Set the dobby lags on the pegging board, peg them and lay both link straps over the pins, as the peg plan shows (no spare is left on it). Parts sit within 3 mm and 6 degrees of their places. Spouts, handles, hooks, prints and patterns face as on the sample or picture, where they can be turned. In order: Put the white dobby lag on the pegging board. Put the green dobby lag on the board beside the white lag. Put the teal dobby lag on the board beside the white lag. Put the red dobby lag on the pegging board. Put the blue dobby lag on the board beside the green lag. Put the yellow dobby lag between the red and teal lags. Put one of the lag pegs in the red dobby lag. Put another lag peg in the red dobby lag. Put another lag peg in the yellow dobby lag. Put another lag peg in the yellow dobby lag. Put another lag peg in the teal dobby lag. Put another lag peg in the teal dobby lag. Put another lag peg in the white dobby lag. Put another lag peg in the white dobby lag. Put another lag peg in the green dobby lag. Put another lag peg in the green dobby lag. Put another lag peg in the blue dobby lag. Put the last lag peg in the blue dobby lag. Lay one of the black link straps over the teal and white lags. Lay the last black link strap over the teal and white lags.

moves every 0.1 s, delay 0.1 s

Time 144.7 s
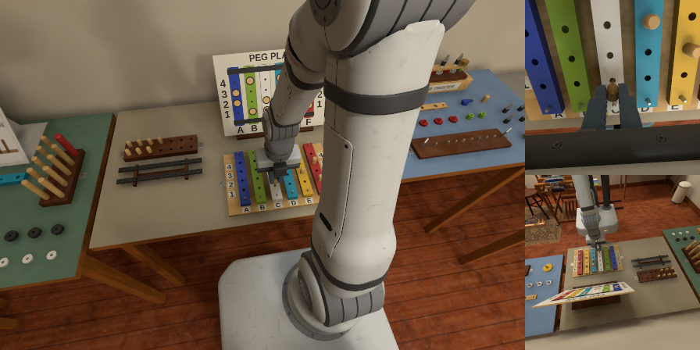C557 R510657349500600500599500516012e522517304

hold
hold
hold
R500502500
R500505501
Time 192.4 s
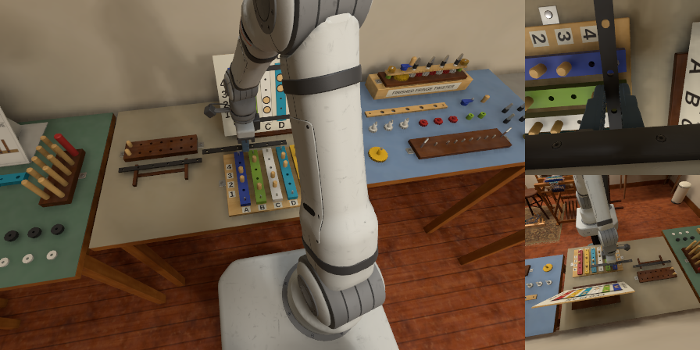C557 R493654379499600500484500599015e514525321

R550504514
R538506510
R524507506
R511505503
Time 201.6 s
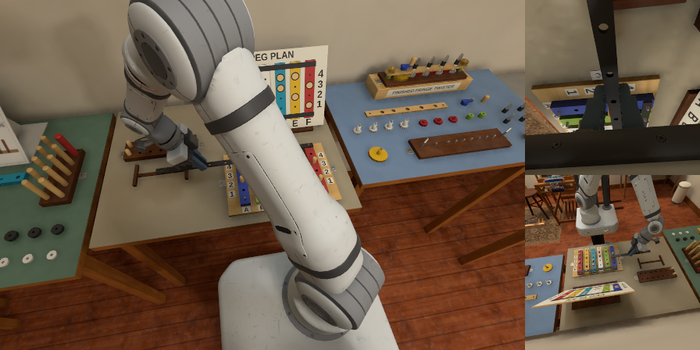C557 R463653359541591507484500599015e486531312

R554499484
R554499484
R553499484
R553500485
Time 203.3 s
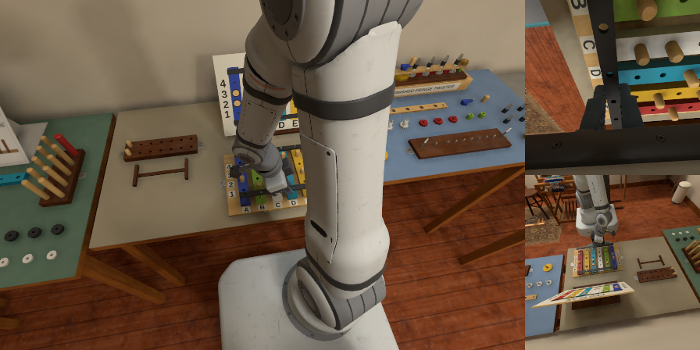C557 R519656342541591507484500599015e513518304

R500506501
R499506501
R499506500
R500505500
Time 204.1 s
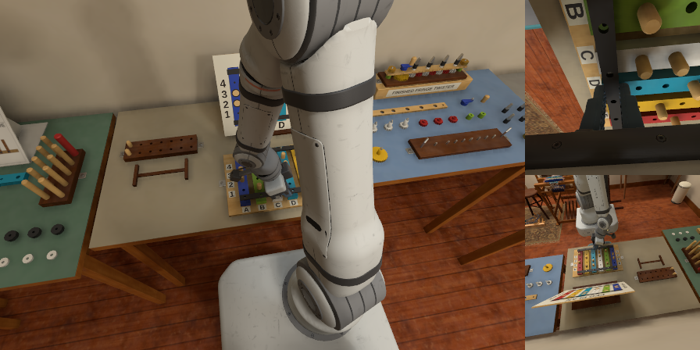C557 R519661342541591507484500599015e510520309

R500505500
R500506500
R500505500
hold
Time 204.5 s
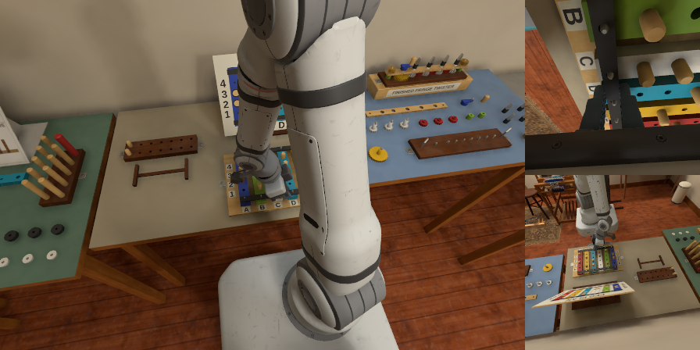C557 R519663342542591506484500599015e509522312

hold
R500500500
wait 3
R500500500500500500510
R500500500500500500509
hold
hold
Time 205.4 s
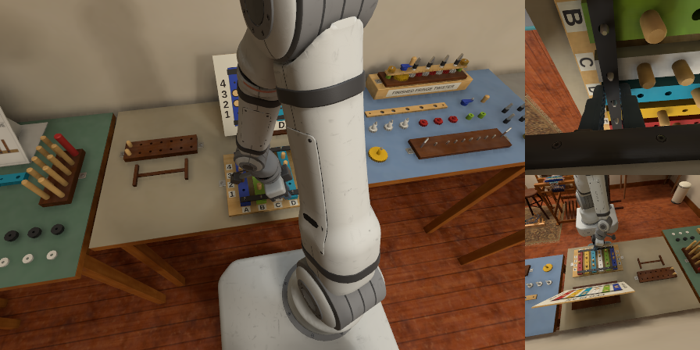C557 R519663342542591507484500599024e509522312

R500498500
R500492500
R502483501500500501500
R509472504499500502500
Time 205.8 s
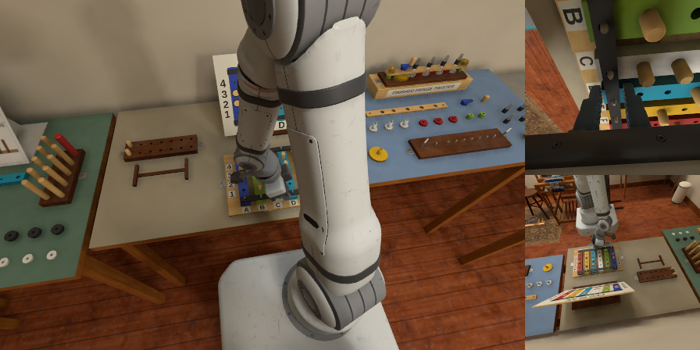C557 R519661342541591507484500599024e511520308

R517464509499500505536
R525463514499500508500
R529465516499500511500
R532467517498500513500
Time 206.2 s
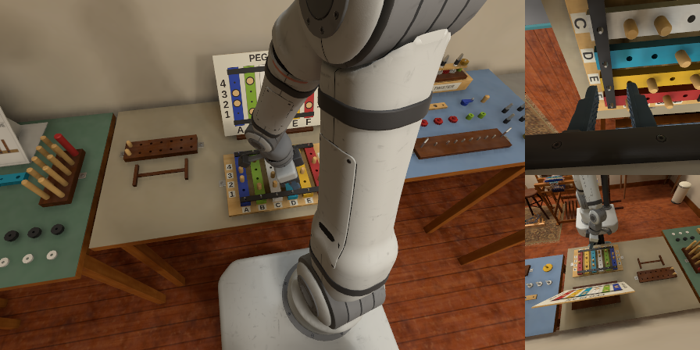C557 R527647346533594505484500599041e525513293

R532467518498499514500
R533467518498499514500
R532468519498499514500
R531469518498499512500
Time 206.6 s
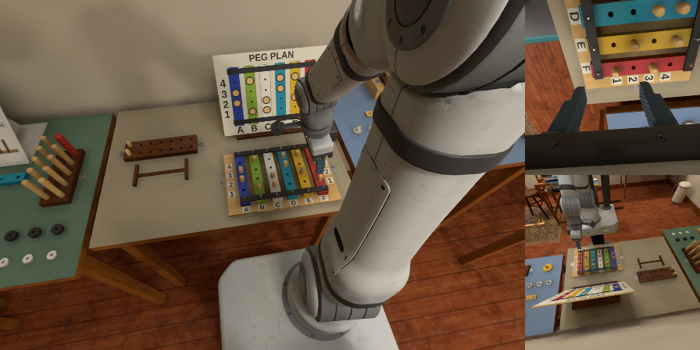C557 R540634354513599502484500599060e532511284

R529471516498499509500
R523477512499499505500
R515485508500500503500
R507493504
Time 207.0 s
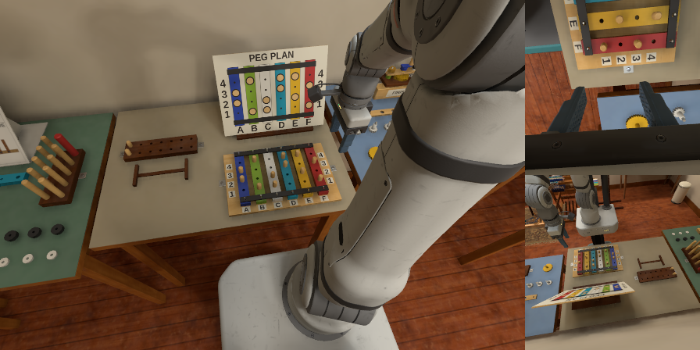C557 R550624359501600500483500599060e534511284

hold
hold
hold
hold
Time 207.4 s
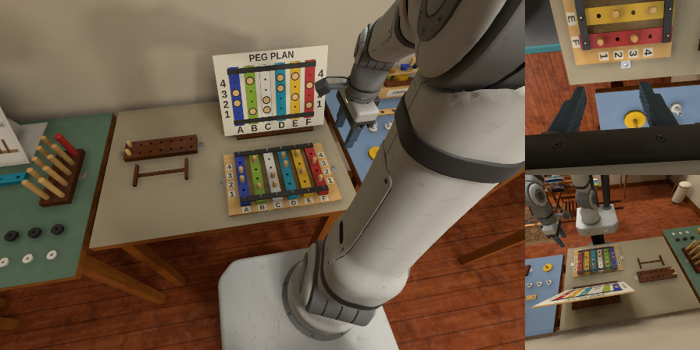C557 R552622360500600500484500599060e534511284

hold
hold
hold
hold
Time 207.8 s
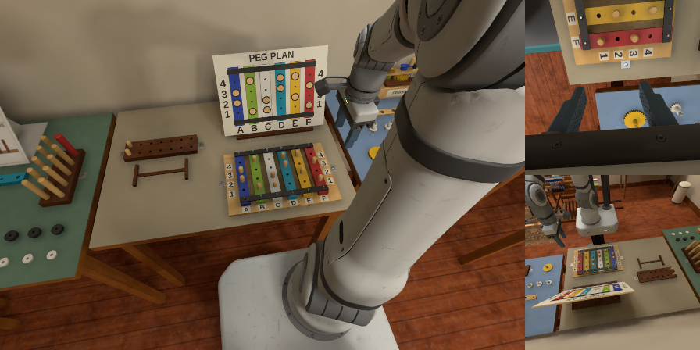C557 R552622360500600500484500599060e534511284

hold
hold
hold
hold
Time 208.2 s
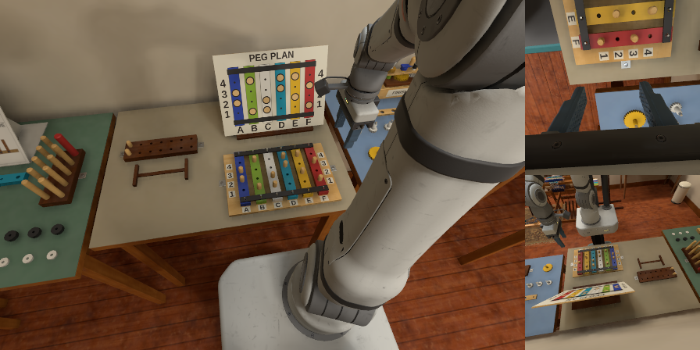C557 R552622360500600500484500599060e534511284

done
